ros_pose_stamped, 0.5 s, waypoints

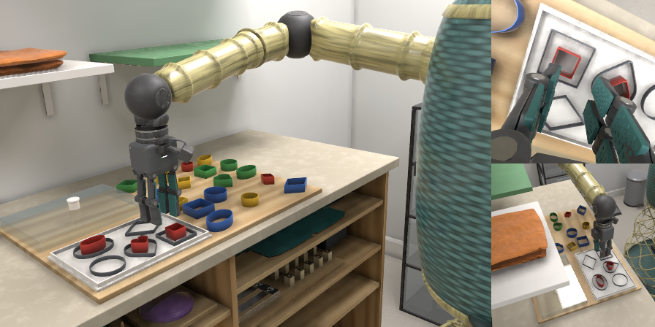R 668 139 79, 0 0 -100, 12 99 0, 38. Camera 46 834 469, 49 -82 -31, -86 -50 -4
pose: {position: {x: 0.6678, y: 0.1388, z: 0.0787}, orientation: {x: 0.059, y: 0.998, z: 0.001, w: 0.000}}
gripper: {position: 0.0384}

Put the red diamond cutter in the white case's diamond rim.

pose: {position: {x: 0.6456, y: -0.0666, z: 0.0788}, orientation: {x: -0.114, y: 0.994, z: -0.001, w: -0.002}}
